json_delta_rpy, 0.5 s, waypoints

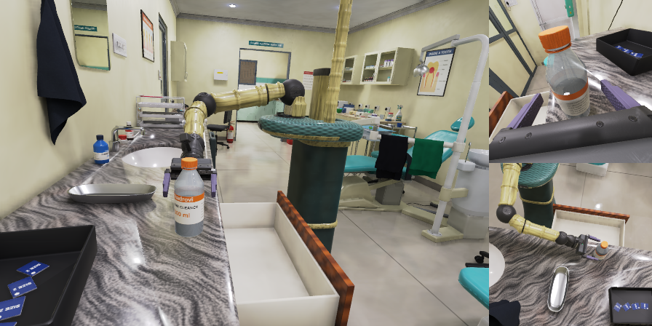R 486 528 998, 2 94 -34, 100 -1 1, 110. Camera 464 1190 1265, -17 -95 -27, -99 16 6

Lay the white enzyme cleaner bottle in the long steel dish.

{"arm": {"position": {"x": -0.1, "y": 15.5, "z": -8.6}, "rotation": {"roll": 0.3, "pitch": 0.4, "yaw": 0.1}}}
